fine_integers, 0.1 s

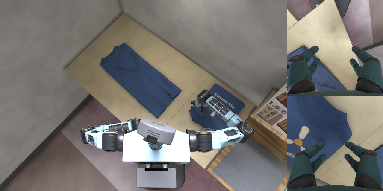R 373 -290 103, 0 1 -100, 1 100 1, 49, tips 19 -33 131, 19 33 131, -19 33 131, -19 -33 131. L 234 136 106, 17 6 -98, -34 94 0, 80, tips 19 48 131, 19 -48 131, -19 -48 131, -19 48 131. Base. Camera -96 -48 1700, 33 9 -94, 1 -100 -9
37282,-29019,10287,115,31395,81,4930,1870,-3259,13121,1857,3292,13091,-1857,3278,13093,-1857,-3268,13088,23423,13596,10626,-5069,29221,409,8006,1870,4835,13111,1857,-4791,13096,-1857,-4810,13115,-1857,4790,13097,0,0,0

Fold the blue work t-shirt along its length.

38154,-28189,10225,-90,31273,157,5059,1870,-3359,13121,1857,3265,13095,-1857,3298,13097,-1857,-3222,13094,23975,12986,10456,-5244,29052,466,7618,1870,4482,13111,1857,-4240,13096,-1857,-4259,13115,-1857,4239,13097,10,18,0
